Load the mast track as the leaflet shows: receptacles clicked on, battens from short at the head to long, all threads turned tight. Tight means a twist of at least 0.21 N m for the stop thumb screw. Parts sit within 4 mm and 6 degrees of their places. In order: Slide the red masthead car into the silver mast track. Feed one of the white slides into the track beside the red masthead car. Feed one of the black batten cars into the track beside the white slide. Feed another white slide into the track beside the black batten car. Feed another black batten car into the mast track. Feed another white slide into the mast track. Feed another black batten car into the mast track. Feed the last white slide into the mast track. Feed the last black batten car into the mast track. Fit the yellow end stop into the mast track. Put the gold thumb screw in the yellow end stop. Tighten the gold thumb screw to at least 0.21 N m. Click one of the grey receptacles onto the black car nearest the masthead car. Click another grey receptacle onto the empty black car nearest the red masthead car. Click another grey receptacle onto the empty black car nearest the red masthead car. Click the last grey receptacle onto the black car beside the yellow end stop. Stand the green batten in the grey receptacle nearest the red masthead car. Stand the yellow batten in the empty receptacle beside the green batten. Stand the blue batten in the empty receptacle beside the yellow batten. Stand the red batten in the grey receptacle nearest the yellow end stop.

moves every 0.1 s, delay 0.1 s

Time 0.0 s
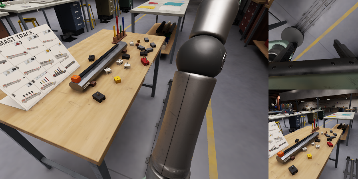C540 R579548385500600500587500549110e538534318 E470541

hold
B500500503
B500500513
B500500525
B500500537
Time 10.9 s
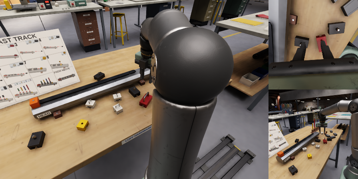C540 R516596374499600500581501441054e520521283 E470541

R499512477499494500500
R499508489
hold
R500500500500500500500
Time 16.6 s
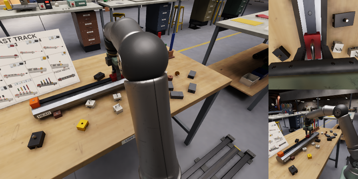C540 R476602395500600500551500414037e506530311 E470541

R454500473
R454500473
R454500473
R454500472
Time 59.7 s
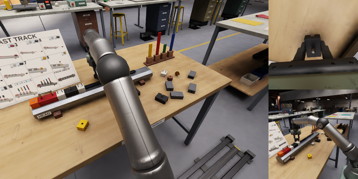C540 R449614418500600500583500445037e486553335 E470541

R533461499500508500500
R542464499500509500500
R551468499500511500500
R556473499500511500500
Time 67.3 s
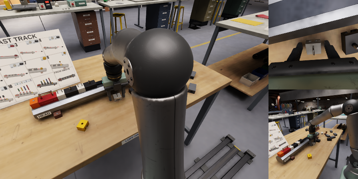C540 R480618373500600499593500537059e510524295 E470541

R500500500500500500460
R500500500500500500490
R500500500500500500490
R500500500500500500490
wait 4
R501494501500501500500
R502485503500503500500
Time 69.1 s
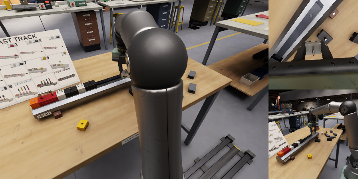C540 R494592393500600499594500467037e509528306 E470541

R527495536500533500500
R526503536500532500500
R523516533501529500500
R520526527501524500500
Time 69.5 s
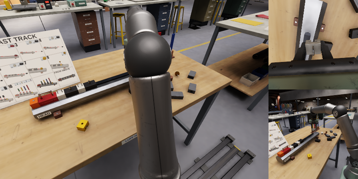C540 R505590407500600499571499430037e508533317 E470541

R513526518501515500500
R506521509500507500500
R502511503
hold
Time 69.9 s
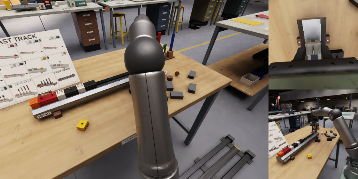C540 R511600415500600499551500414037e508538325 E470541

R500500500
hold
R500501499
R497503498
R494505496501500500500
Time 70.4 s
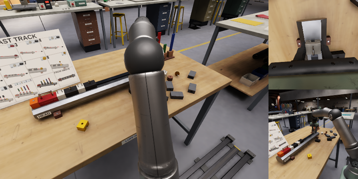C540 R511602415500600499551500414037e507538325 E470541

R489504493
R484501490
R475500485
R467500480
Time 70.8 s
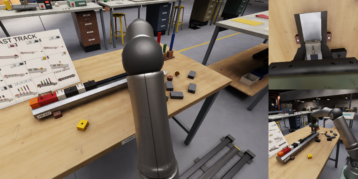C540 R506603412500600500551501414037e506536322 E470541

R459500476
R456500473
R454500472
R454500473
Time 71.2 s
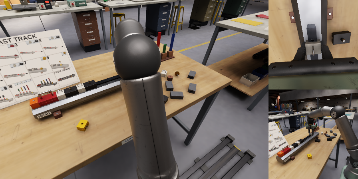C540 R489603402500600501551501414037e503532313 E470541

R454500472499500500500
R454500473
R458500475
R466500479
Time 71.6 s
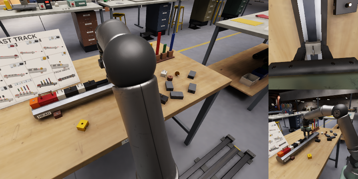C540 R469603390500600500551500414037e499530306 E470541

R478500487
R488500493
hold
hold
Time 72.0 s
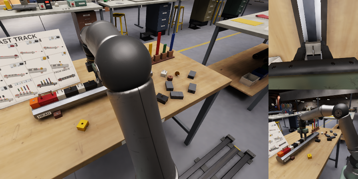C540 R458603384500600500551500414037e497529303 E470541

R500500500
hold
R500500500500500500519
hold
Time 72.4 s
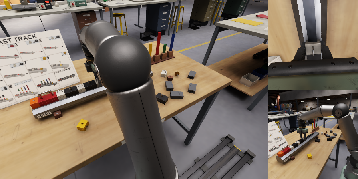C540 R458603384500600500551500414042e497529303 E470541

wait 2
R500499501
R500495501
R502489502500500500504
R511480507
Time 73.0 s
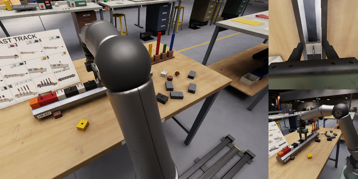C540 R458602384500600500551500414056e497529303 E470541

R521476512500501500500
R535479511500505500500
R547486506500510500500
R556492501500517500500
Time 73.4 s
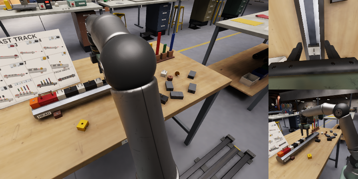C540 R470592388500600500546500411060e502528303 E470541

R558497497500523500500
R558500493500527500500
R557502491500528499500
R556504489500529499500
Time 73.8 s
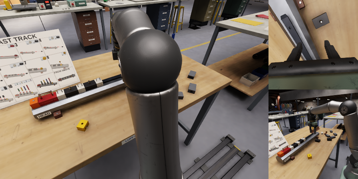C540 R492591387499600500517500402060e508525298 E470541

R556506486500531500500
R555507484500531500500
R552510482499529499500
R547513479500526499500
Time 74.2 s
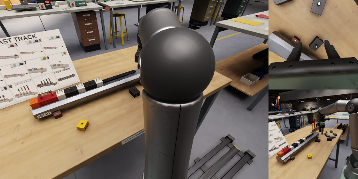C540 R517594381499600500471500404060e516523291 E470541

R542515476500522500500
R529512480500514500500
R515509487500507499500
R506505493
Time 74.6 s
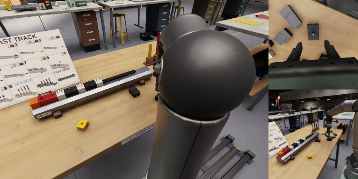C540 R535600371500600500441500419060e522521283 E470541

hold
R500500500
hold
R500501500
R501511500
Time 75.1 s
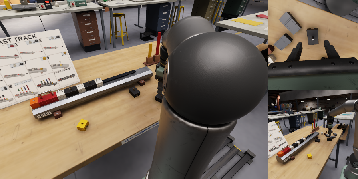C540 R536601370500600500441500420060e522521282 E470541

R501523500500500501500
R501532500
R501534500
R500527500
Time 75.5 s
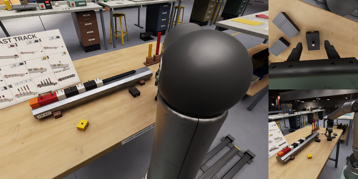C540 R536614370499600500441500420060e520522287 E470541

R500516500
R500507500
hold
hold
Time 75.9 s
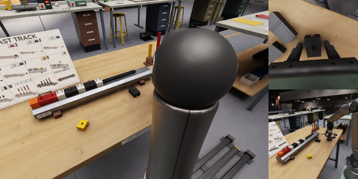C540 R536618370500600500441500420060e519522289 E470541

R500499500500500500460
R500500500500500500460
R500500500500500500460
hold
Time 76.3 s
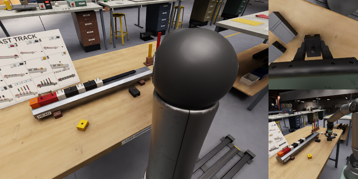C540 R536618370500600500441500420037e520522289 E470541

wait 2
R499495501500498500500
R498488504500496500500
R495479511500490500500
R490473520500483500500
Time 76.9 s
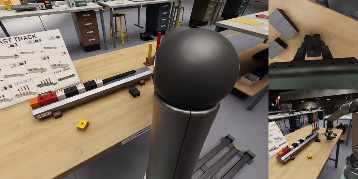C540 R536614371499600500445500417037e520522288 E470541

R484473530500476500500
R480476539500471500500
R478480544500468500500
R476484547500467500500
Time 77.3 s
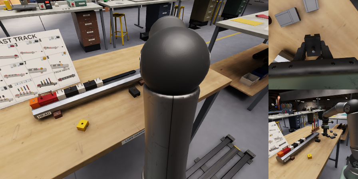C540 R528603385500600500481500402037e516524296 E470541

R475488548500468500500
R476492547500469500500
R478498542501471501500
R482504536501475501500
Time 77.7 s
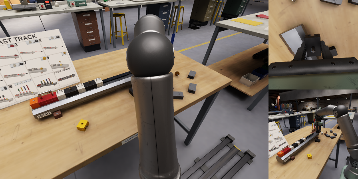C540 R518598406500600499529499404037e510531315 E470541

R487506527501482500500
R491507517500489500500
R497504507
hold
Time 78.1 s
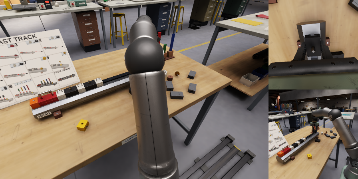C540 R513601416499600499551500414037e508538326 E470541

R500500499501500500500
hold
hold
R498502499
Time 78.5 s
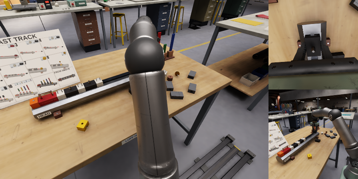C540 R513601416499600500551500414037e508538326 E470541

R495505497
R491504495
R487501492
R480500488
